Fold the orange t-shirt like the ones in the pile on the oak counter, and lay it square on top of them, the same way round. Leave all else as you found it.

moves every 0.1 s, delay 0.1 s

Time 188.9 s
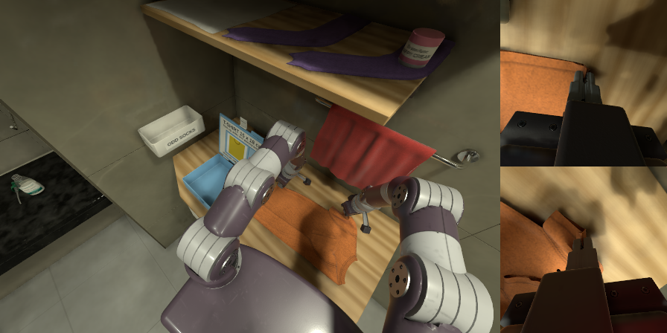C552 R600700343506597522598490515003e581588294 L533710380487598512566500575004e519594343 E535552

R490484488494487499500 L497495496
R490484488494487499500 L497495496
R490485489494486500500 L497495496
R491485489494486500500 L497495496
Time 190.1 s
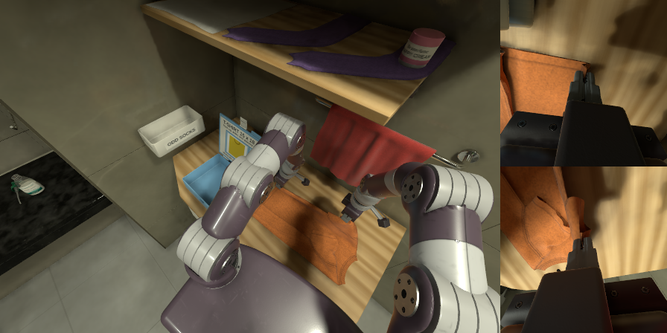C552 R587683329500600501572499570003e574571289 L530705377487598512566500575004e518587342 E535552

R490501488500487500500 L497498496
R491504488500486500500 L497499496
R491507488500486500500 L497500496
R491509488500487501500 L497501496
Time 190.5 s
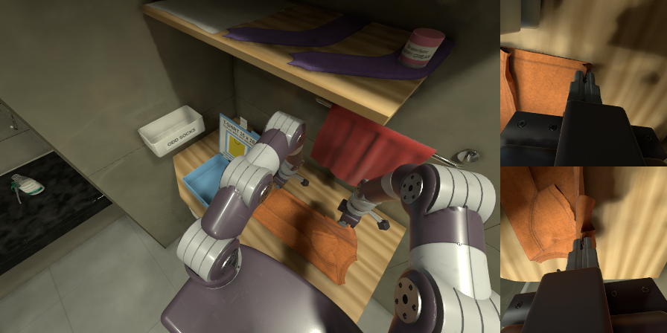C552 R583685324500600500556500583003e571569287 L529704375487598512566500575004e517586342 E535552

R490511488500487501500 L498502496
R490512488500487500500 L498502496
R490513488500487500500 L497503496
R490513487500486500500 L497503496
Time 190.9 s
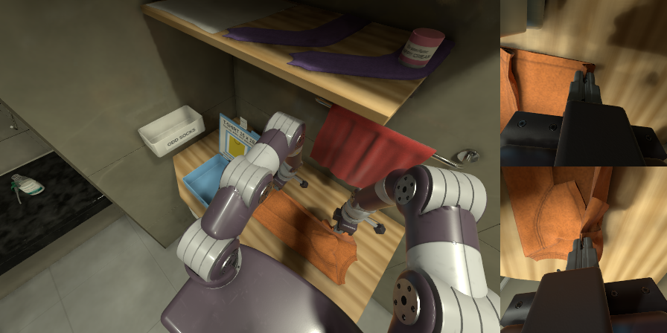C552 R579690319500600500539500592003e570570288 L528706374487598512566500575004e517586342 E535552

R490513488500486500500 L497503496
R490513488500487500500 L497503496
R490513488500487500500 L497503496
R491513488500487500500 L497503496
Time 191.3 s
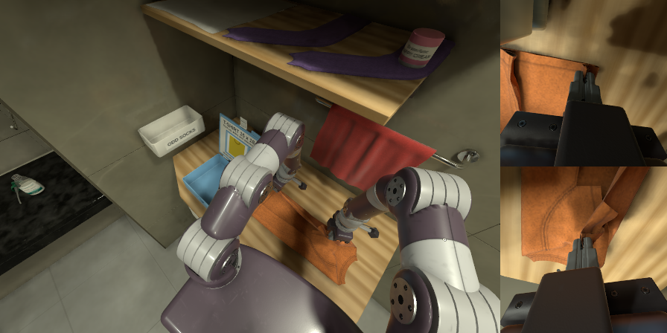C552 R575696315500600500520500598003e568573289 L526707373487598512566500575004e517587342 E535552

R491514488500487500500 L497503496
R490514488501486500500 L497503496
R490513487501486500500 L497503496
R491513488500487500500 L497503496
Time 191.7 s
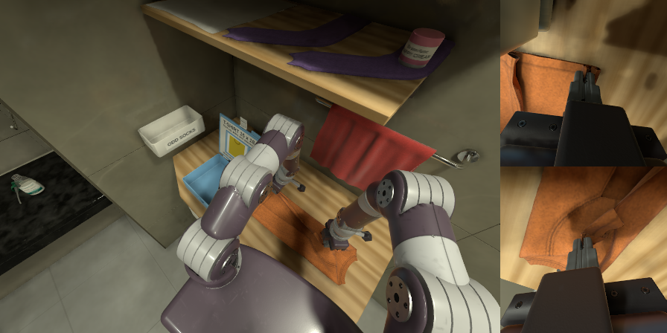C552 R571702310500600500499500600003e567577291 L525709372487598512566500575004e517588342 E535552

R492512489500489500500 L497502496
R493510491500490500500 L498502497
R494507492500492500500 L499501497
R496505494500495500500 L499501497
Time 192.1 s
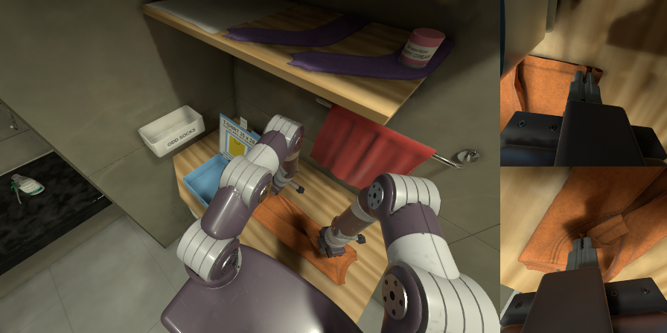C552 R567707306500600500483500599003e565581293 L524710371487598512566500575004e517589342 E535552

L499500498
R499500499500499500500
hold
hold
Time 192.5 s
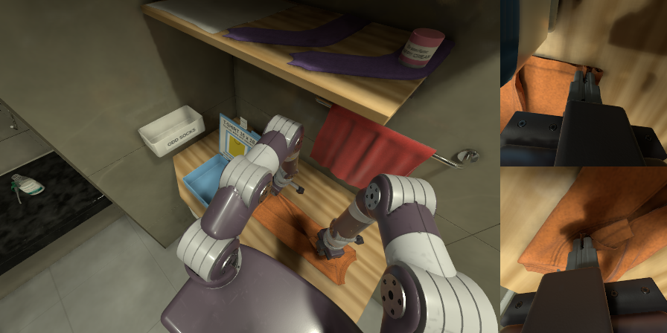C552 R567708305500600500480500598003e564583293 L524711370487598512566500575004e517589342 E535552

hold
hold
R501500499
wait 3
R503496500500502500500
R506492503500504500500 L500498500
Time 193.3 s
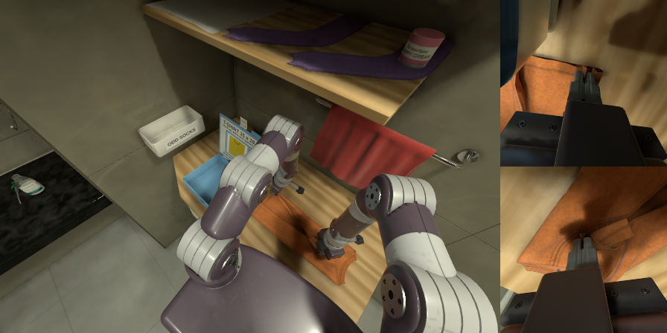C552 R567709305500600500480500598003e564583293 L524711370487598512566500575004e517589342 E535552

R509486508500507500500 L501497501
R511479512500510500500 L502496502
R514474516500514500500 L503494503
R517471518500516500500 L504493503
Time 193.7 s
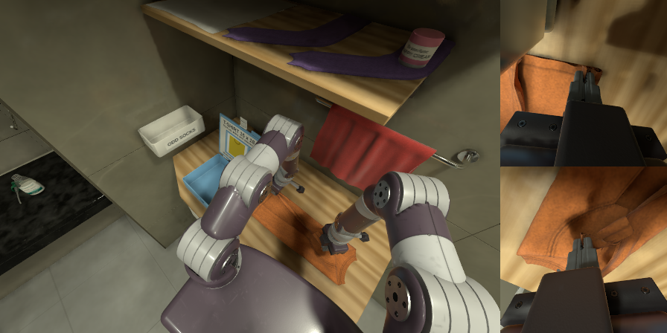C552 R570703309500600500490500600003e566578291 L525710371487598512566500575004e517588342 E535552

R518470520500517500500 L505493504
R519470521499518500500 L505493505
R521473523499518500500 L505492506
R523477525500518499500 L505493506
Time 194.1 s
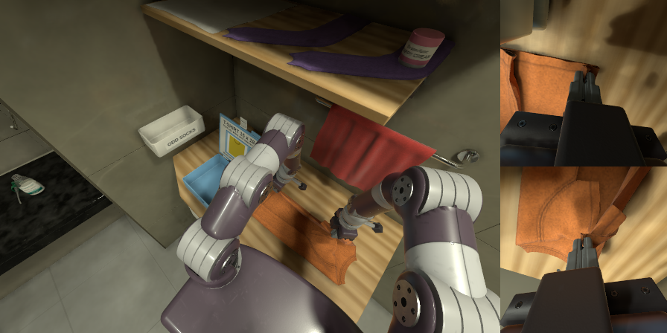C552 R578690318500600500516500599002e570570288 L527707373487598512566500575004e517587342 E535552

R523485525500519499500 L506495506
R523493525500519500500 L506497506
R521503524500517500500 L505500506
R519511521501516499500 L505502505
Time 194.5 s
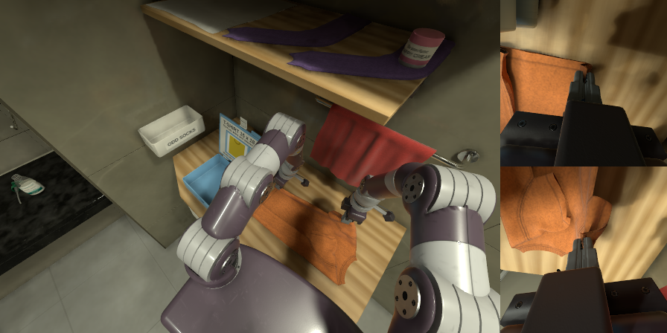C552 R588683329499600500542501591002e574571289 L529705376487598511566500575004e518587342 E535552

R515518516501513499500 L504503504
R510521511501510499500 L502503502
R504519504501506499500 L500503500
R499514499501501500500 L499501499
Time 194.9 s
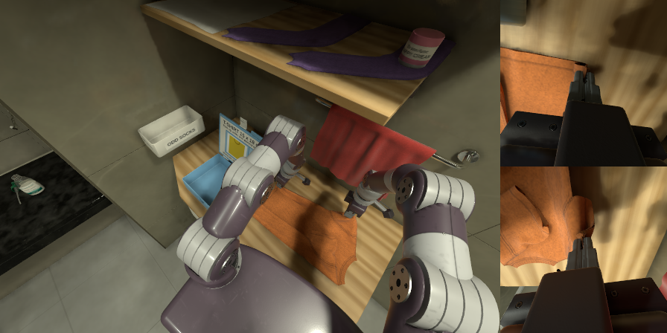C552 R595690336500600499559501580002e578581293 L531707378487598511566500575004e518590342 E535552

R493507492501496500500 L498499497
R489500486500492500500 L497498495
R486495482500489500500 L496498494
R483494481500487500500 L495498494
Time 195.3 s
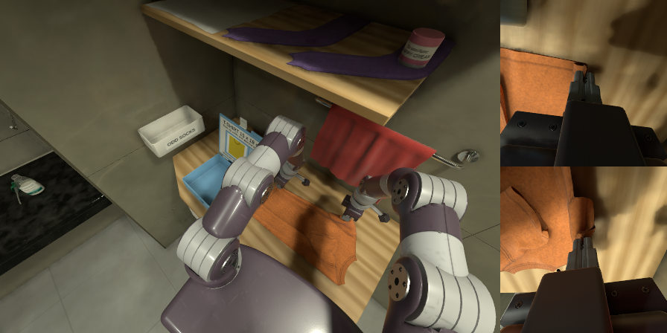C552 R593694334500600500556500583002e577582293 L530707377487598512566500575004e518589342 E535552

R482497480500485500500 L495499494
R482500479499484500500 L495500494
R482504479499484500500 L495501494
R483508479500484501500 L494501493
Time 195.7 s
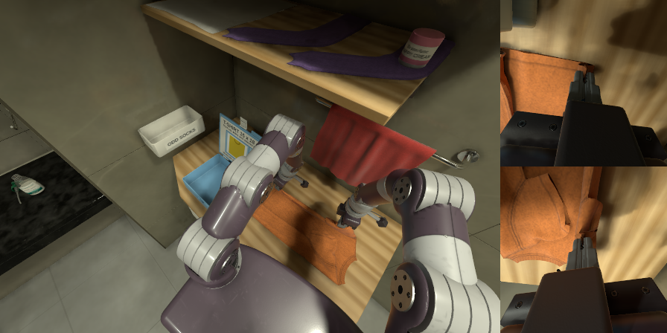C552 R585693326500600500537500593002e573576291 L529707375487598512566500575004e518588342 E535552

R483512479500484501500 L494502493
R483515479500484500500 L495503493
R483516480500484500500 L496503494
R484516481500485500500 L496502494
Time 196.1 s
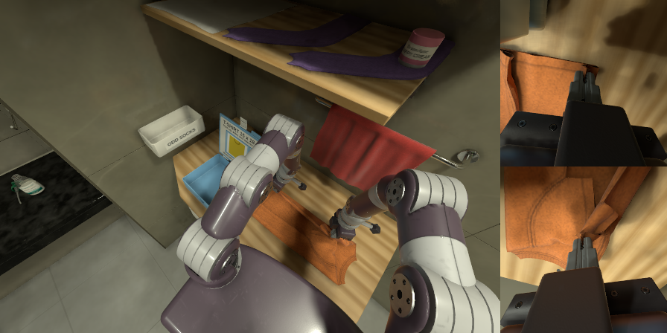C552 R578698317500600500514500599002e570577291 L526709373487598512566500575004e517588342 E535552

R485516482500487500500 L496502495
R487515483500489500500 L496503495
R489511486500491500500 L497502496
R491509489500492500500 L498501497
